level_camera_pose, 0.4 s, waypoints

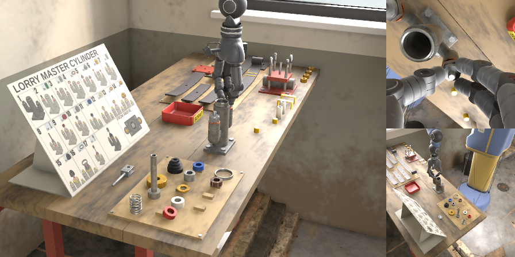R 113 491 1322, 1 100 1, -36 -1 93, 11, tips 0 -18 176, 15 15 178, -15 16 178. Base. Camera 629, 1 41 91, 100 -2 0
R528623580501600501464499593011t500500500i500500500m500500500 B500500500

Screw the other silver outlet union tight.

R528623581500600501541499591009t500501501
